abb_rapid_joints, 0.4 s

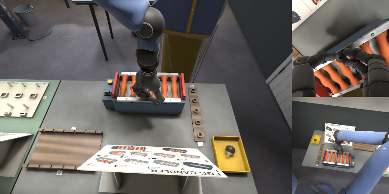R joints 116 20 -122 119 -59 11 -65, 631 -26 953, 0 0 -100, -34 -94 0, 16, tips 0 -22 158, 15 16 159, -15 17 159. Torso joints 697. Base. Camera 1013 112 1570, -52 -20 -83, -34 94 -2
MoveAbsJ [115.9,19.8,-122.0,119.1,-59.0,10.5,-65.0], vmax, fine, tool0;
g_MoveTo 15.8;
Set_thumb [0.0,-21.9,158.0];
Set_index [15.2,16.2,158.6];
Set_middle [-15.2,16.8,158.8];
Set_torso [697.3];
Set_base [0.0,0.0,0.0];

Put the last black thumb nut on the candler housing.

MoveAbsJ [113.1,21.1,-118.4,118.6,-63.0,9.8,-22.0], vmax, fine, tool0;
g_MoveTo 1.2;
Set_thumb [0.0,-10.9,153.1];
Set_index [15.2,9.3,155.0];
Set_middle [-15.2,6.6,153.8];
Set_torso [696.4];
Set_base [0.0,-0.1,0.0];
